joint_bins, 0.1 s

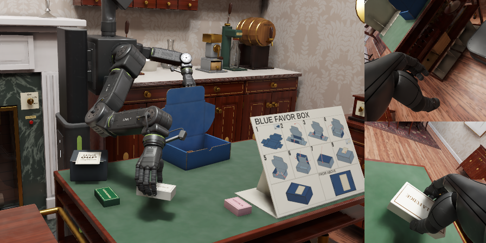R joints -43 31 87 85 15 -80 64, -62 -771 83, 7 -14 -99, -68 -73 6, 46, tips 13 9 105, 18 67 105, 3 67 105, -11 67 102, -23 67 92. L joints 85 42 -95 68 124 -75 -84, 556 207 121, 1 5 -100, 22 97 5, 45, tips 12 -11 104, 18 -68 105, 3 -69 106, -11 -68 102, -23 -70 92. Torso joints 692. Base. Camera -505 -1727 556, 46 85 -26, 88 -47 4

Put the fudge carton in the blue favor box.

125 120 127 144 139 131 115 96 128 130 128 128 127 128 128 128 128 128 128 128 128 128 128 128 128 128 128 128 128 128 143 128 128 128 128 128 128 128 128 128 128 128 128 128 128 128 128 128 128 128
